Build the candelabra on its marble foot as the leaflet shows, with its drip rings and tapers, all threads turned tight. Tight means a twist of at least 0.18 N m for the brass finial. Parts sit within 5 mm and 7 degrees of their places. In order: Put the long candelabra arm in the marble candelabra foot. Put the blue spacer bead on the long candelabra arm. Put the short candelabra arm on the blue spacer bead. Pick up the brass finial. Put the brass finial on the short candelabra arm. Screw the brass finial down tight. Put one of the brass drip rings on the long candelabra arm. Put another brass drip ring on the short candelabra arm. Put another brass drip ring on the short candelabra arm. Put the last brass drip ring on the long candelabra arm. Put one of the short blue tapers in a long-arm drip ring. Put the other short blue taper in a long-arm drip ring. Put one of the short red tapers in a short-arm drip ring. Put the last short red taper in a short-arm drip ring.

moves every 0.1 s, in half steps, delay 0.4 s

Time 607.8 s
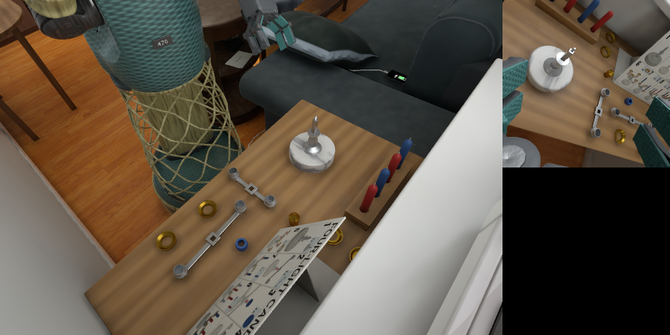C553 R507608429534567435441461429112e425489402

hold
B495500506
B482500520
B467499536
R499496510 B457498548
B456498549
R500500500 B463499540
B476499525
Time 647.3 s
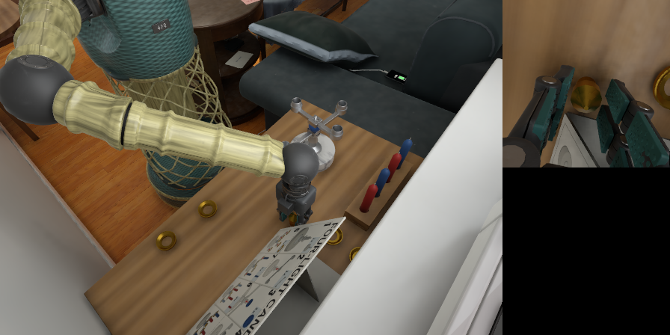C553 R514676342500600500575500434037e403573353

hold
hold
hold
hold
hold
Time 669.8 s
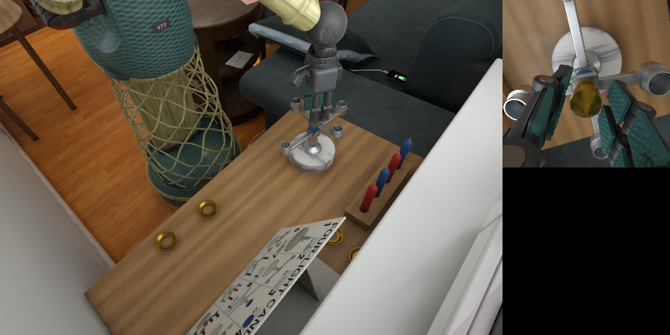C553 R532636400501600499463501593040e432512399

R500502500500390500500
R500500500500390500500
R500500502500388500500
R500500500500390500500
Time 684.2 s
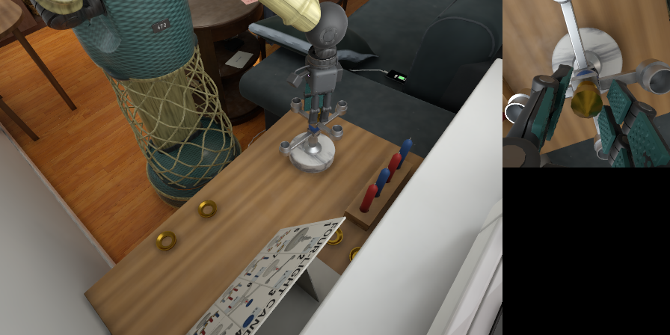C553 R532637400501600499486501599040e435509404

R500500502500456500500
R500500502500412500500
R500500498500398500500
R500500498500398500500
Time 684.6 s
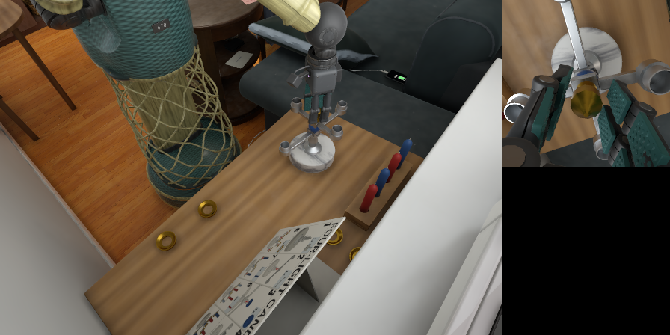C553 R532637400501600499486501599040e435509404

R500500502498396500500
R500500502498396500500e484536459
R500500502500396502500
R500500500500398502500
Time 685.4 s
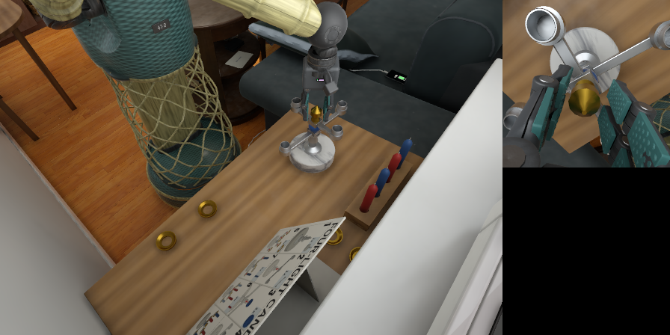C553 R532637400500600499400500493040e427525384

R500502500500396500500
R500500500500396502500
R500500502500396502500e494530482
R500500502500404500500
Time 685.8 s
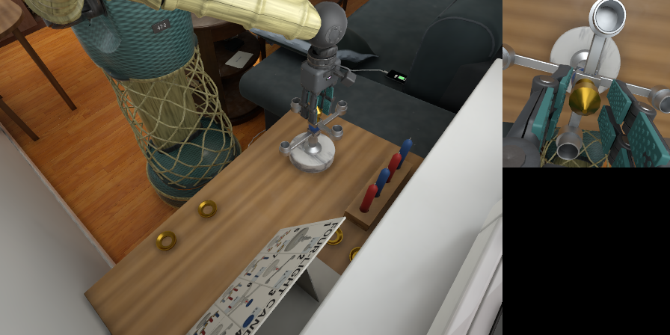C553 R532637400501600499435500424040e424534376

R500500500500440500500
R500500500500480500500
hold
R500500502500500500500
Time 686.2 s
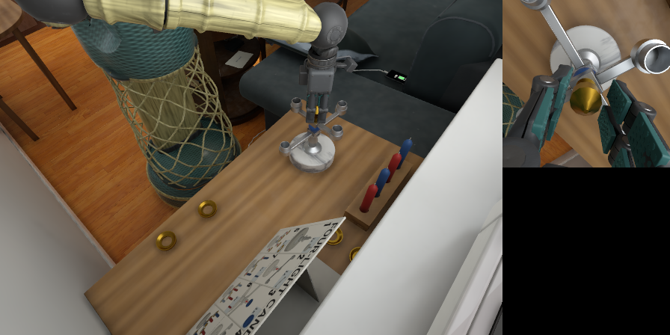C553 R532637400501600499505499400040e422541371

hold
R500498500500500500505
R500484500
R500468500500500500506
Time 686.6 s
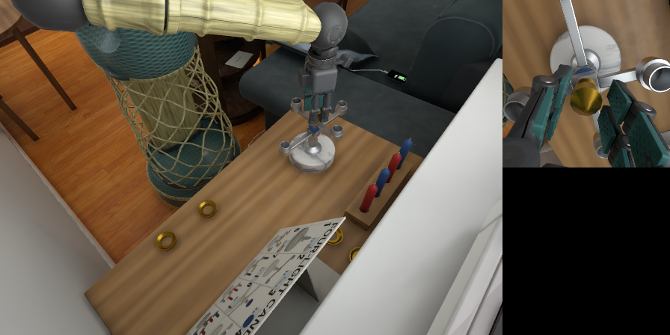C553 R532637400501600499515499401040e422542371

R494458497500506498500
R485460493500512496500
R473470484501518492500
R462484477501526488505
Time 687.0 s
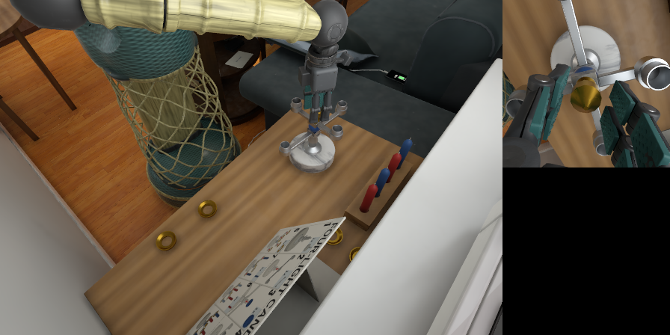C553 R532635400501600499515499401046e422541371

R454494474501532486500
R451498472499534486500
R453498472499534486500
R451498472497536486505
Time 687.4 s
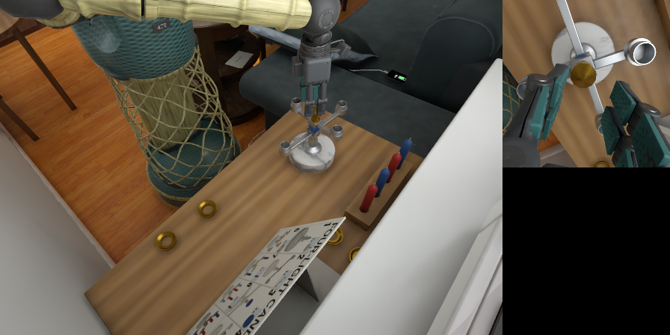C553 R527628397507600499501499400051e412535368

R449500470497536486500
R451500470495534486503
R447506468493534487500
R441512467493534487500
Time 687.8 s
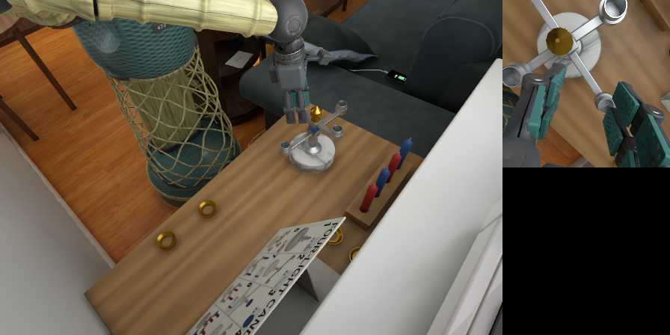C553 R516627390517598495474499403056e398529365

R434520462493534487500
R430528458491536489505
R426532456491536489500
R424534458489536489503
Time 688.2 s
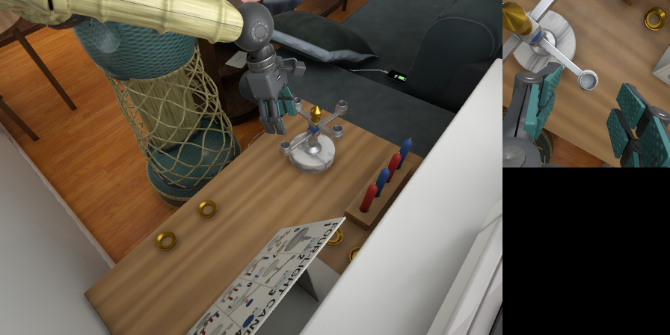C553 R505629383525596485450499413059e385522364

R424534456489536491500e455504490
R426534456487534491500
R424534454487534493500
R424534456487536493505
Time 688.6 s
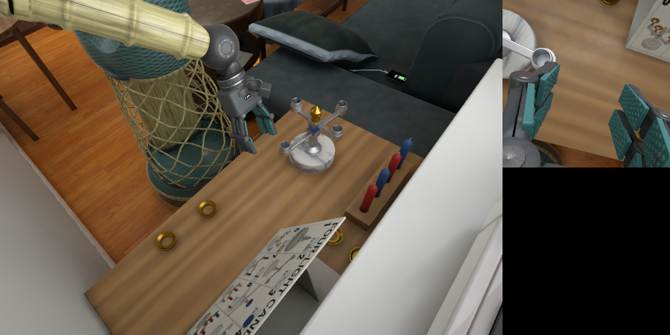C553 R489636373529591471429500430068e374519363

R424534456485536493500
R424534456486536495503
R424534456486536497500
R424534454484536497500
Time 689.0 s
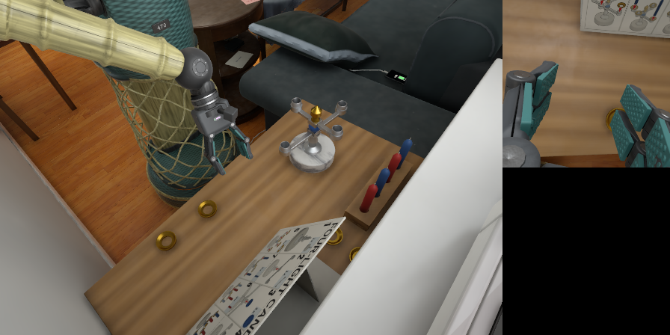C553 R472643363525586457413501451073e365523360

R422534457484536497500
R422534457484536499505
R424534456484536501500
R424534456484536501500
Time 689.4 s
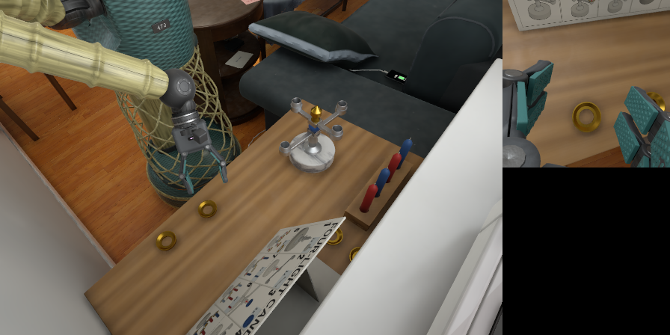C553 R456651353515580442403501476076e359529357

R428536456484534503500
R432538460486530503503
R451536468490522503500
R470530479494514503500
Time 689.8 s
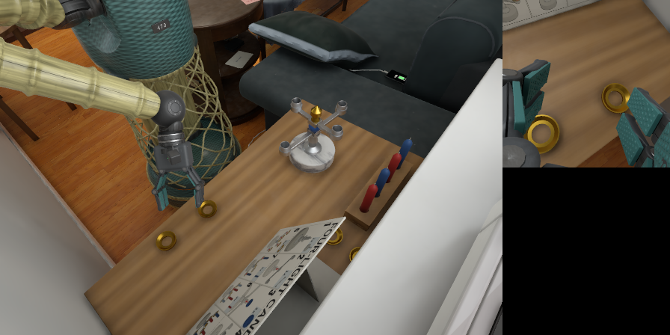C553 R439658343499573431400501502081e356535354

R487516487
R496506496498502502500
hold
hold
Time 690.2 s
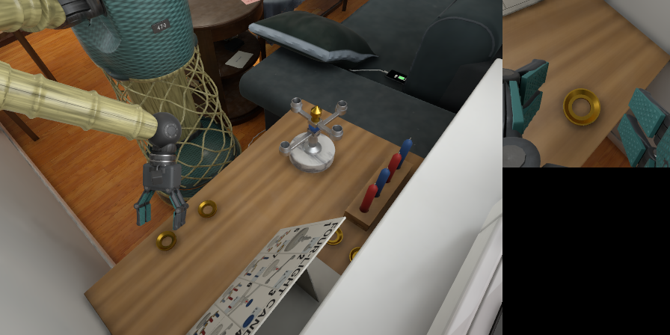C553 R428666335487568427402501519084e356542351

hold
Re510490503
Re529472512
Re542460516
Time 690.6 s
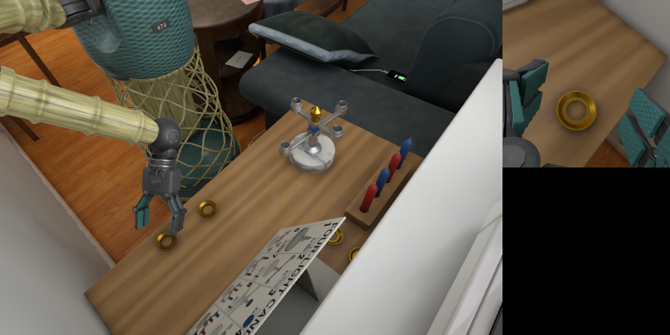C553 R427667335485567427402500520084e356542351

Re548456520
Re552456522
Re540466519
hold
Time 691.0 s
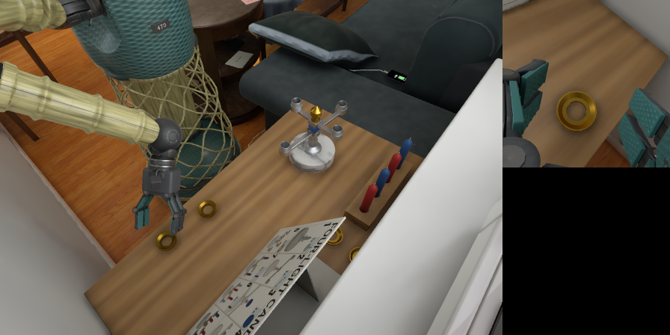C553 R427667335486567427402500520084e361537353

hold
hold
hold
hold
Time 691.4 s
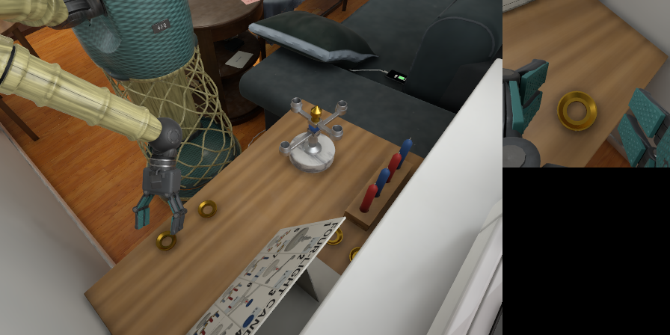C553 R427667335486567427402500520084e369531356

R500510498
R499522492500500500497
R499530488
R499532488500500500493
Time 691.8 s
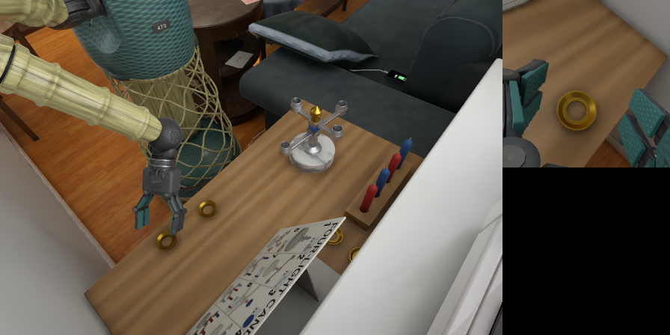C553 R427667335485567427402500520084e369531357

R499530488
R499528490500500500496
R499522492
R497516494
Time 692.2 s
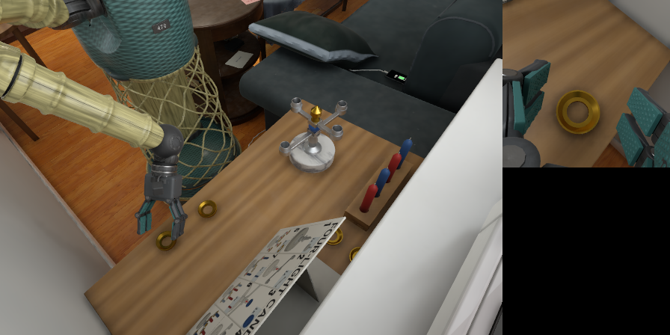C553 R427672332485567427402500520074e371535355

hold
R500500500
R502500502500500500476
hold
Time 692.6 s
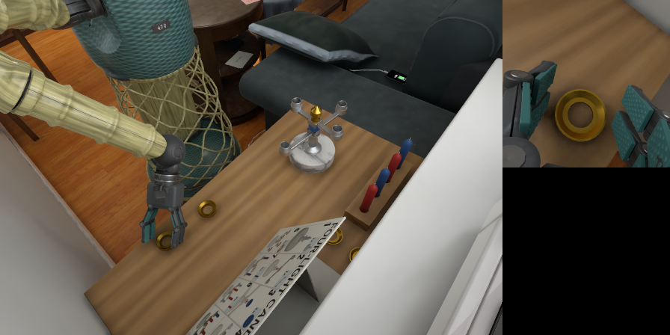C553 R427678330485567427402500520070e372539353

R500498500
hold
hold
R500500502500500500492
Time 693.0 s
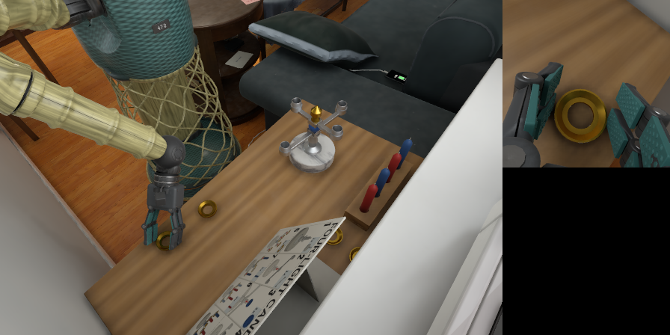C553 R427678330485567427402500520053e372540353

hold
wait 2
R502482500e503484506
R504464502500498500500
R515442509500494500500
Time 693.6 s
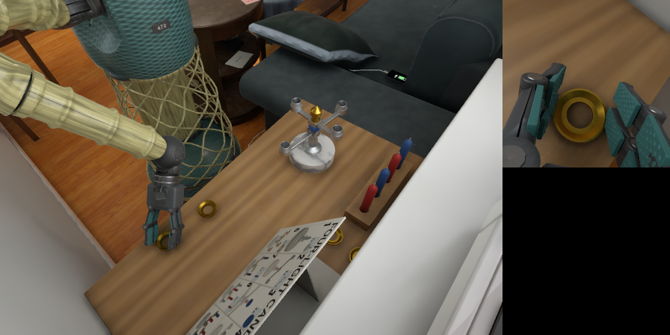C553 R427678330485567427402500520053e372540353

R523430516500488500500
R536416519500482500500
R544410524500478500500
R549406528500476500500e483428540
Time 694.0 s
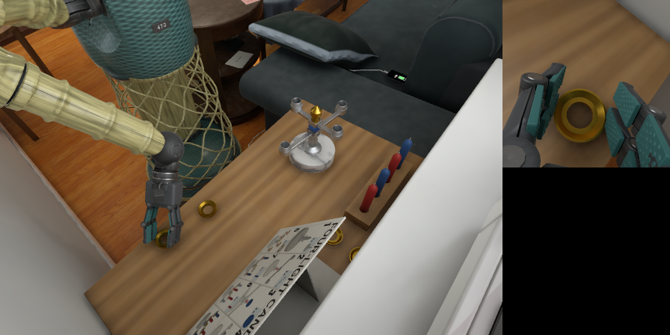C553 R427673331486567427402500519053e371536354

R549408528500474500500e484430544
R551410530500474500500
R555414531500474500500
R563432535500474500500
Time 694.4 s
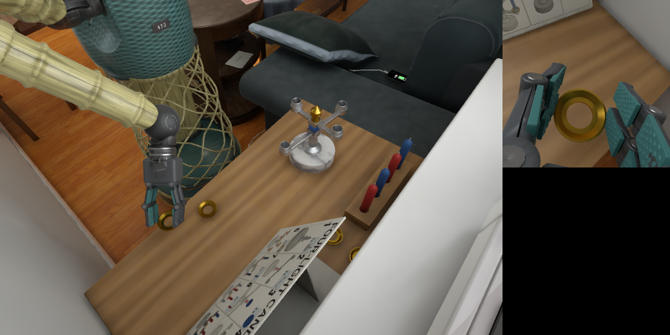C553 R437652336499567426400500502053e366519362

R572452540500474500500
R584474547500474500500
R589490553500474500500
R593498554500474500500e563498511
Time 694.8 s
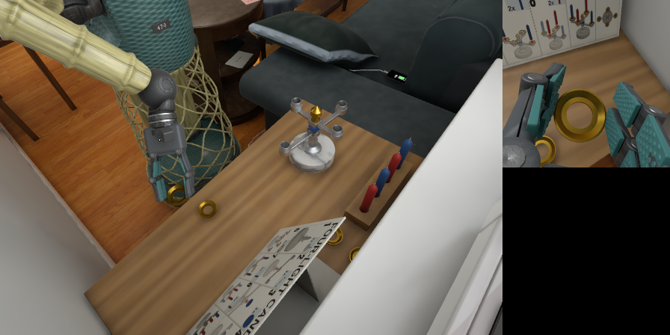C553 R448634344513567427402500483053e363507370

R595500554500474498500e565500512
R595500556502474498500e563502511
R593502556502474500500e559506509
R593502556500474500500e559508511
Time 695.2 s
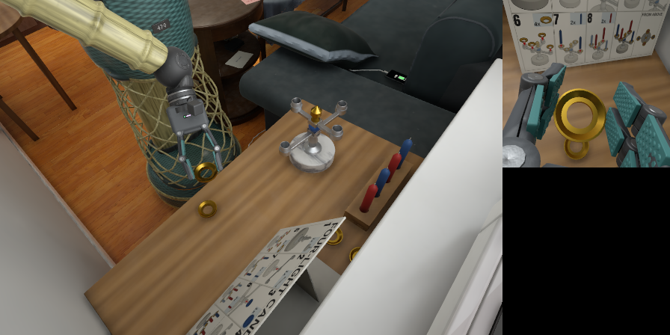C553 R467631355526567431407499464053e374504374

R595500556500472498500e559508513
R593500556500472498500
R589506553500474500500
R576520544502476500500
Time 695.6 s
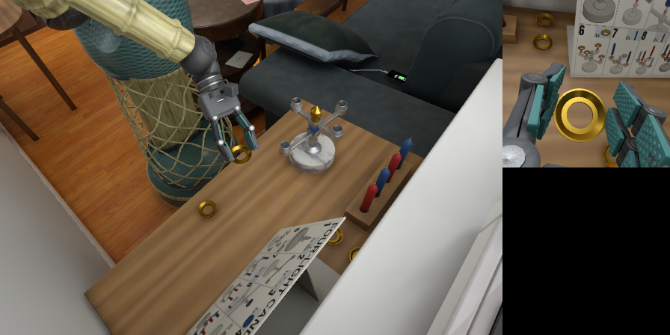C553 R488631368539567437415499447053e388505377

R557532533502478498500
R532536519500484498500
R513536507500490498500
R504524502500494500500
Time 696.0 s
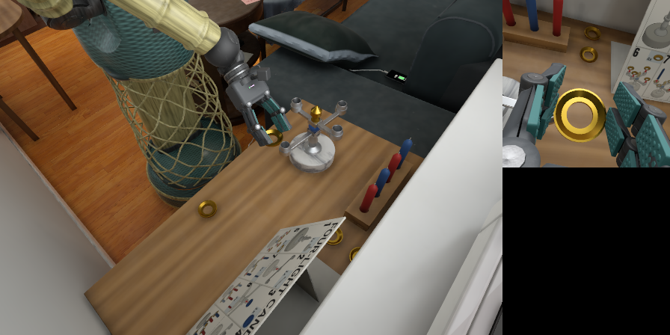C553 R506632379550568446427499432053e400507380

hold
hold
hold
hold
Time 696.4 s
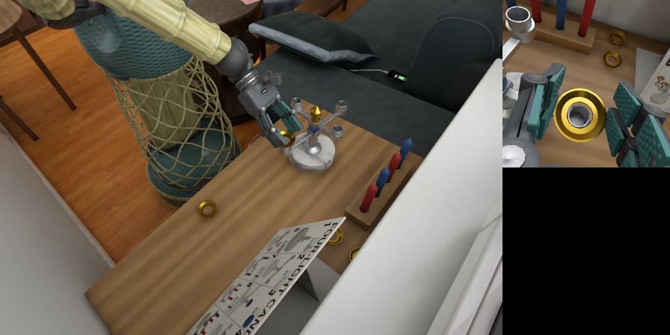C553 R511639382555567450433500425053e404514376

hold
R500500500
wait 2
R500506498
R500512496500500498500e504510496
R502518498
R502520500
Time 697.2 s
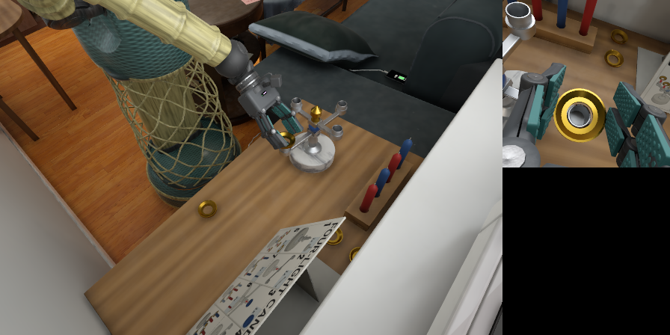C553 R511639382555567450433499425053e404514376

R500518500
R500514500
hold
hold
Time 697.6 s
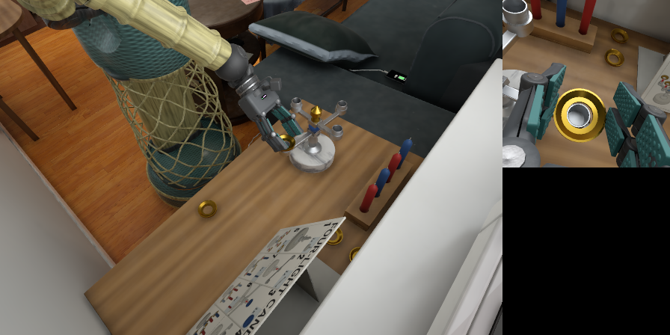C553 R511643381556567450433500425053e406517375

hold
R500502500500500500517
hold
R500500500
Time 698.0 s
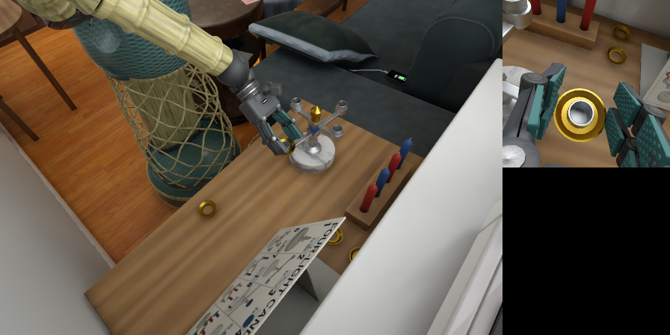C553 R511645381556567450433500425053e406518374

hold
R498490502
R498476502
R490464501500502500503
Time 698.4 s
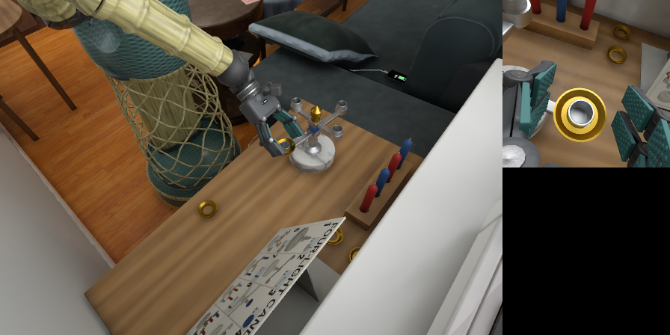C553 R511645381556567450433500425070e406519374

R480458498
R463470491500504500505
R444494481500506500500e455488490
R427520472500506500500e450506476
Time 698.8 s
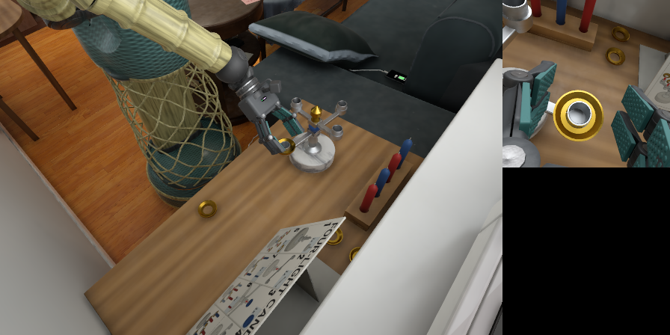C553 R510641381555567450433500426070e404515375

R417536469500508500500e445522465
R411542470500508500503e440530459
R411544468500506500500e438532461
R411544468500506500500e437534463
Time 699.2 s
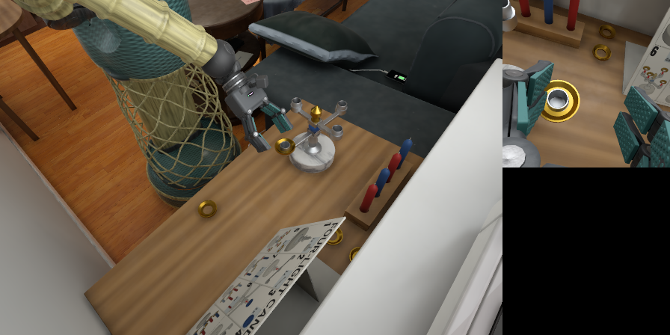C553 R499639377554567448430500428075e394513373

R411544468500508500500e437536465
R411544468500508500504e435536468
R411544468500508500500
R415544469500506502500
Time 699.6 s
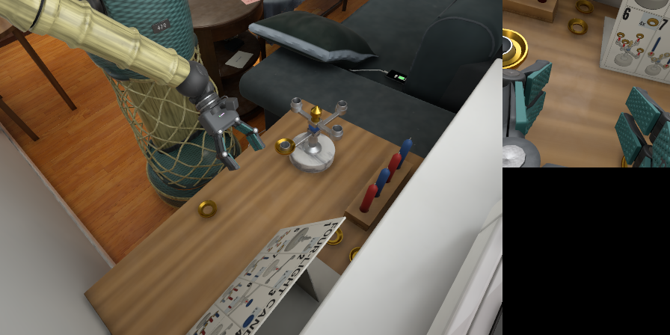C553 R479648370551566446427501432078e380520364

R423546471500506502500
R442544475500506500500
R464538481e477530486
R483524487e495516494
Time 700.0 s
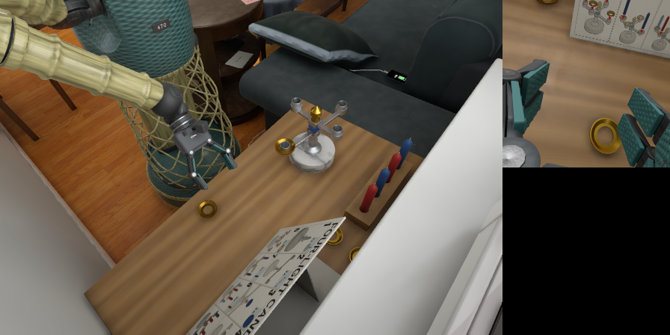C553 R460658362548567443424501436082e365528357

R494512495e500508498
Re502502500
hold
hold
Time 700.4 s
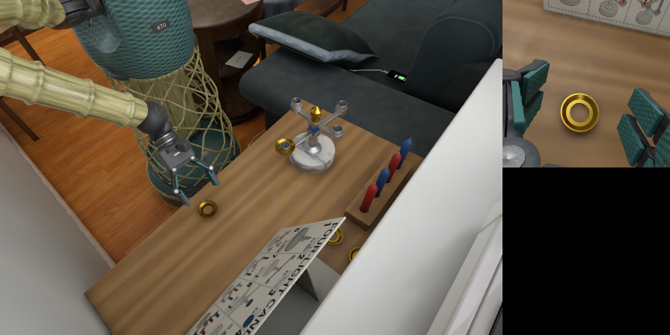C553 R451666357547567442422501437082e358535354

hold
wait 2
R500498502
hold
hold
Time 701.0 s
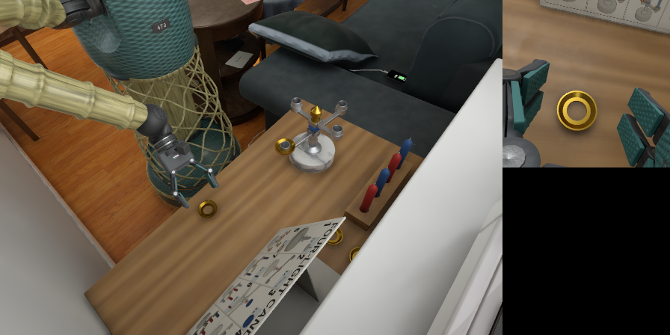C553 R451666357547567442422501438082e358535354

hold
R504510498
R508520495498502502497
R509528491
R509534489500500500494
R507532489500500500500
R505530492500500500496
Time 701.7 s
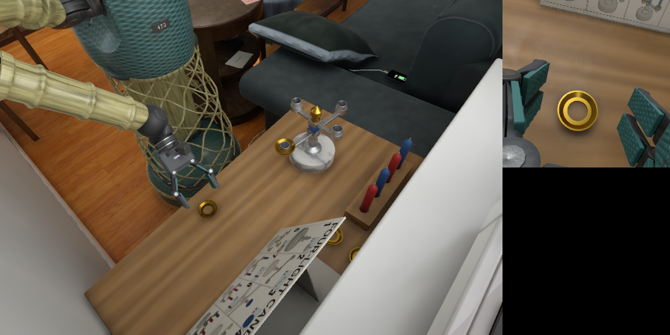C553 R452669357546567441422500438080e360537353

R507522493
R504516498
R502508498
hold
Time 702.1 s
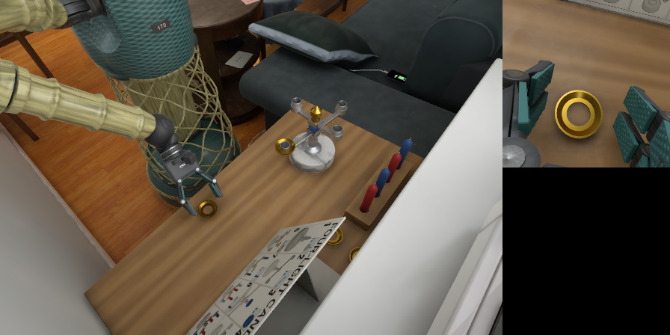C553 R453675354546567441421500438070e363543351

hold
R500498502500500500476
hold
hold
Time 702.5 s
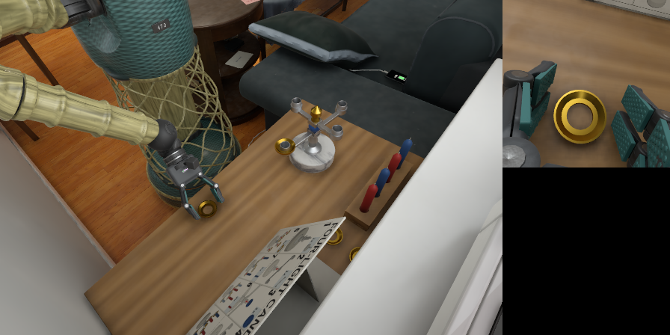C553 R454678354546567441421500438070e364545350

R500500500
hold
hold
hold
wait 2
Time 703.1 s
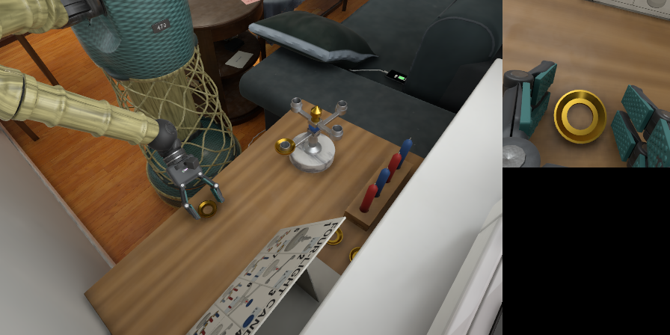C553 R454678354546567441421500438062e364545350

hold
R502484502
R504464504
R509440509500498502500e494444521
R517424517500494502500e494428529
R526410522500490500500e493420535
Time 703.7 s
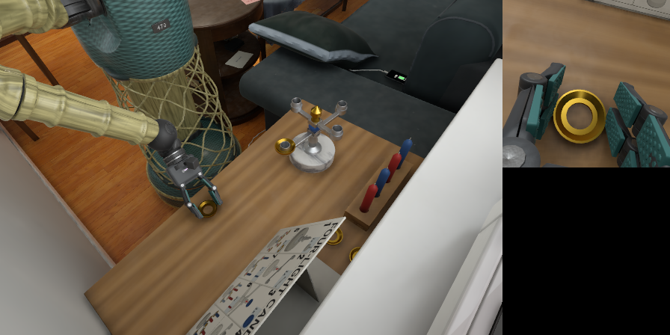C553 R454678354546567441421500438054e364544350

R532402527500488500500e494414541
R535400529500488500500e494414547
R537400529500488500500e492414551
R537400531500488500500e493414555
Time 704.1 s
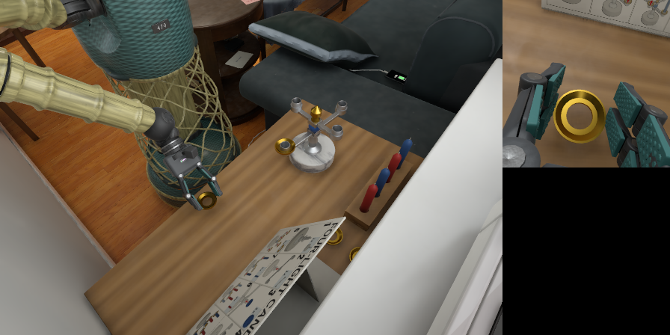C553 R457664356547567443423499436054e362530356

R537402531500488500500e493416559
R541410535500486500500e501424560
R548422540500486500500
R560448549500486500500
